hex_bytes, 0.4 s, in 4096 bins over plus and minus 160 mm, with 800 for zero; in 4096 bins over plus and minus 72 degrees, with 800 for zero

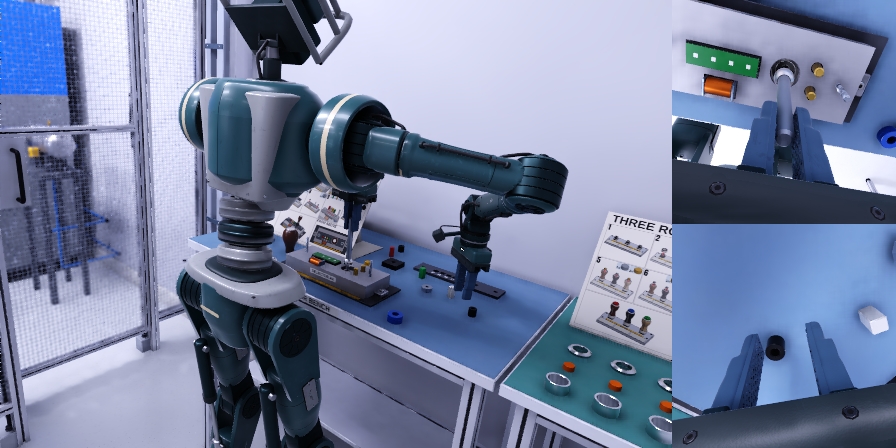R 348 478 1048, -4 100 -1, -19 0 98, 36. L 70 376 1178, 0 100 0, 77 -1 -64, 13. Base. Camera 540, 2 30 95, 100 -8 0

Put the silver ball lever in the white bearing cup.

70B74B8428047DC815ACF7F8806815800800800FFF800800800
